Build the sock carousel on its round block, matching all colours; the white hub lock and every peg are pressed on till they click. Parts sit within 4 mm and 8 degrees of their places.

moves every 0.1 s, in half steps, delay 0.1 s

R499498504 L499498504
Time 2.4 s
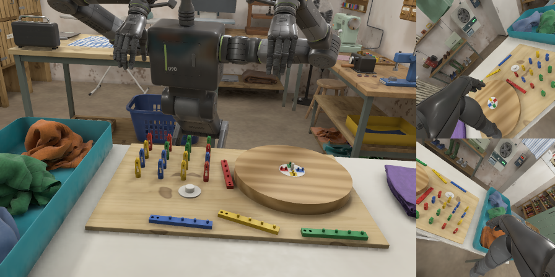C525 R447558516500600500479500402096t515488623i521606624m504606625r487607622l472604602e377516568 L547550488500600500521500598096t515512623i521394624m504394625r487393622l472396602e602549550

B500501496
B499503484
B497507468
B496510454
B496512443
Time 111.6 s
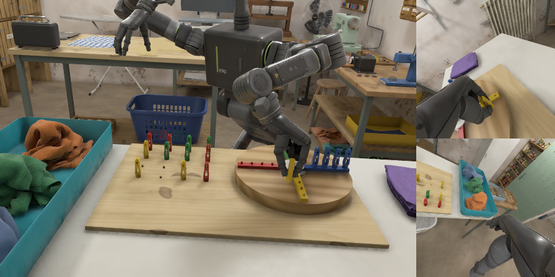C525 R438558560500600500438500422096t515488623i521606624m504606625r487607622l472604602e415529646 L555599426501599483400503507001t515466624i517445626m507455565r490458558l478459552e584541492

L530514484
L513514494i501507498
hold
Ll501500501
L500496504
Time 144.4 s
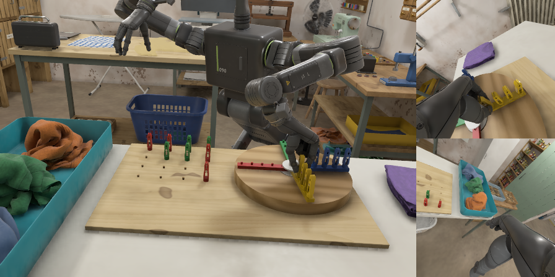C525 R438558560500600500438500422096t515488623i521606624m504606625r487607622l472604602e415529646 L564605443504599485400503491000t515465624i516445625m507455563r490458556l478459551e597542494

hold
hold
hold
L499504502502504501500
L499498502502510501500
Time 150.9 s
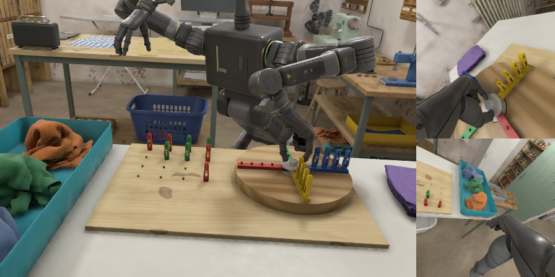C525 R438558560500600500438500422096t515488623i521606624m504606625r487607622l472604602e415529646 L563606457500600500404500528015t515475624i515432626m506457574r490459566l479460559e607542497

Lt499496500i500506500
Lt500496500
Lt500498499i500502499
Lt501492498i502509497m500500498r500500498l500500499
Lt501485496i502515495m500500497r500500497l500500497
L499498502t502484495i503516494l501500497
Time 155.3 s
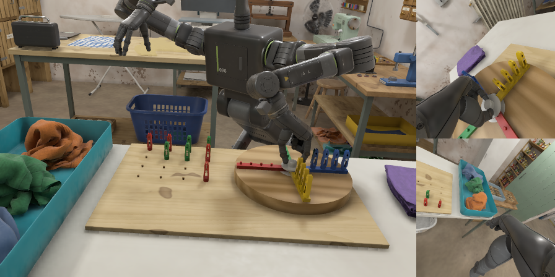C525 R438558560500600500438500422096t515488623i521606624m504606625r487607622l472604602e415529646 L563607456502600499404502528011t515472624i515436626m507455562r490457556l478458551e606542497

L501490503t501502500i500497500
L501478503t500507500i500493500m500501504r500500503l500502503
L496464505500502500500m500501506r500501504l500501503
L478458517498508499500t500504500i500495500r500502507l501502506
L455460531498518499500m499500506l500500504
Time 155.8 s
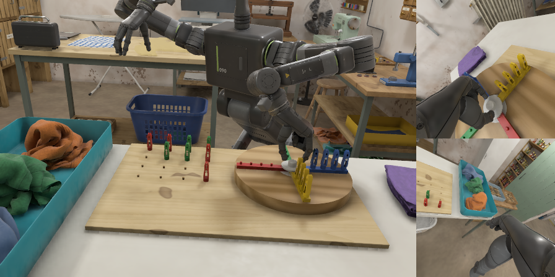C525 R438557560500600500438500422096t515488623i521606624m504606625r487607622l472604602e415529646 L563604457501600499404502528020t515478624i515430625m507456566r490458558l478459553e606541497

L432476546495536502500m499500506r500500504e478474500
L421492552494552504500r500500502l500500502
L417502557494564504500r500500502
L417502555496566505500m500500502
L417504555495568507500r500500502l501500501
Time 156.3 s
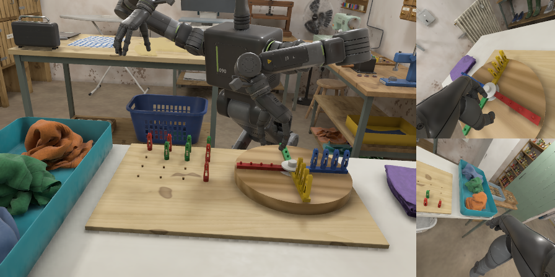C525 R438558560500600500438500422096t515488623i521606624m504606625r487607622l472604602e415529646 L545599468499600495422502562022t515479624i515427625m506457573r490459565l478460558e601536497

L418504553497566507500e484488498
L418504553497568507500l500501501
L418504553499566508500l500501501
L420506554499566508500
L418504553498564510500e483500495
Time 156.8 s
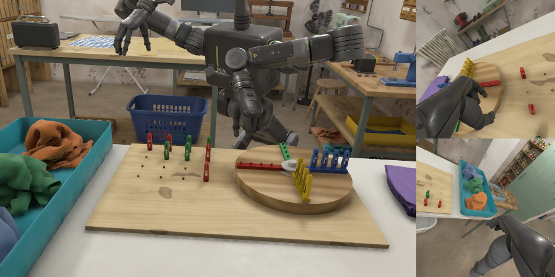C525 R438558560500600500438500422096t515488623i521606624m504606625r487607622l472604602e415529646 L526601480491599495462501593022t515479624i515427625m506457574r490459566l478461559e597534496

L423504551501554509500e474494496
L430504545501540507500
L445506534500524504500
L462510524
L482508512
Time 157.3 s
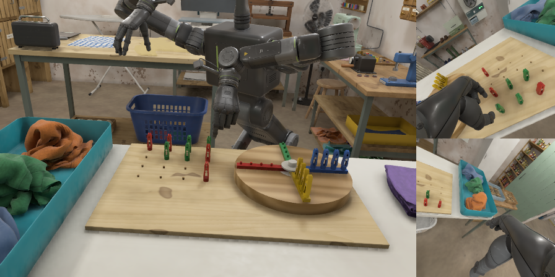C525 R438558560500600500438500422096t515488623i521606624m504606625r487607622l472604602e415529646 L508602491485599500502500600022t515479624i515427625m506457574r490459566l478461560e589534495

hold
L501500503
hold
L502498501500502500500
hold
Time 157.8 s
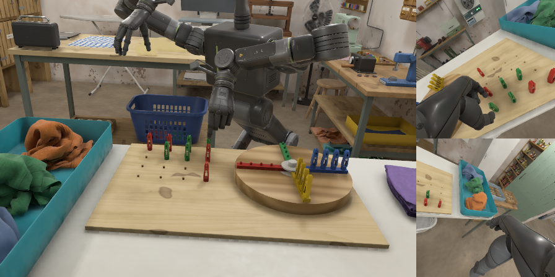C525 R438558560500600500438500422096t515488623i521606624m504606625r487607622l472604602e415529646 L506604493484599500503500600022t515479624i515427625m506457574r490459566l478461560e586534494

hold
hold
hold
L500520500500496500500t500498501i500503500
L500540500500494500500t500496501i500505500
L500554500t500496500i500505500e480524490
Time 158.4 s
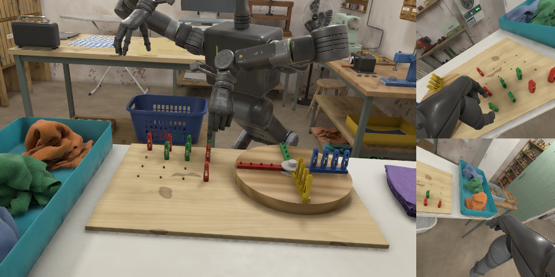C525 R438558560500600500438500422096t515488623i521606624m504606625r487607622l472604602e415529646 L506606493484599500502500600021t515478624i515428626m506457574r490459566l478461560e586535494

L502550501t500495500i500505500e486518492
L502540501t500495500i500505500
L502526501i500505500
L502514501t500495500i500506500
Lt499495500i500506500
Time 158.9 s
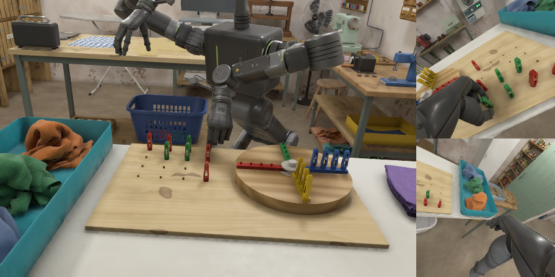C525 R438558560500600500438500422096t515488623i521606624m504606625r487607622l472604602e415529646 L506616492484599500501500600010t516472625i516436626m506457574r490459566l478461560e582539492

Lt499495500i500506500
Lt500495500i501506500
Lt500495500i501506500
Lt500494500i500501500
Lt500497499i500505499
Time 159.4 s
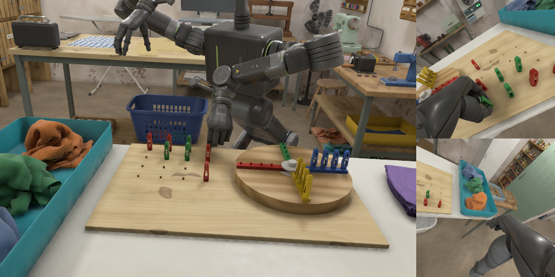C525 R438558560500600500438500422096t515488623i521606624m504606625r487607622l472604602e415529646 L506617492484599500501500600001t515465625i516443627m506457575r490459566l478461560e582540492

L501496503t501492497i501510496m500500498r500500498l501500499
L502484501t502488495i503515494m500500497r500500497l501500497
L506470502500502500500t502487495i503515494m500500497
L527462502500510500500t501486496m500500497r500500497l501500497
L551464501500524500500m500500497r500500497l501500497
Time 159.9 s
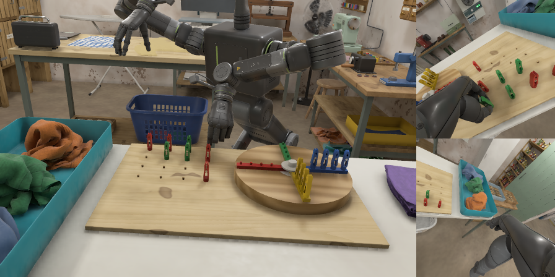C525 R438558560500600500438500422096t515488623i521606624m504606625r487607622l472604602e415529646 L507612493485599500504500600000t515465624i517444626m506457571r490459563l479461557e586538493

L570472498500540500500m500500497
L575480500499556502500m500500497r500500497l500500498
L574484499499562502500t502486495m500500497l500500498
L569484500497564501500
L567484499498564499500t503486495m500500497r500499497l500499498
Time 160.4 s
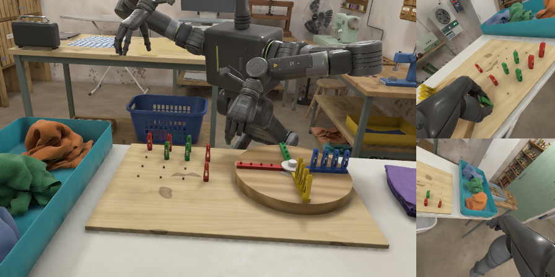C525 R439557560500600500438500422096t515488623i521606624m504606625r487607622l472604602e415529646 L524607492485599506546501589000t514464624i517444626m506456567r490460559l479461553e621547503

L567484499498566499500
L567482499499566502500m500500497
L569482500499566502500
L569484500497566501500m500499498r499499499l500499499
L567484499497566501500
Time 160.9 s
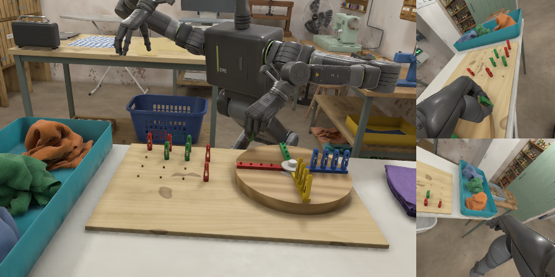C525 R438558560500600500438500422096t515488623i521606624m504606625r487607622l472604602e415529646 L540604492489599512582502557000t515464624i517444626m506456564r490459557l479460552e640561517

L566484501500566500500
L566484501500564500500
L568484502500556500500
L568486502500546500500e507526516
L555498503500528500500e507522516
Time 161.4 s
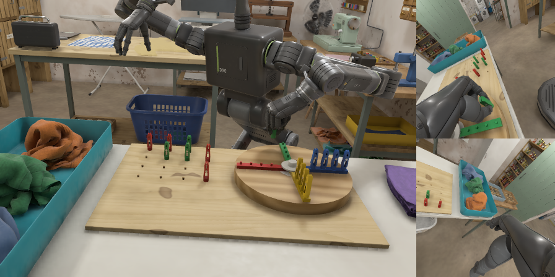C525 R438558560500600500438500422096t515488623i521606624m504606625r487607622l472604602e415529646 L558600492495599515600504507000t515464624i517444626m506455563r490458556l478459551e646569527

L536510502499514497500e506516513
L516512502
hold
hold
hold
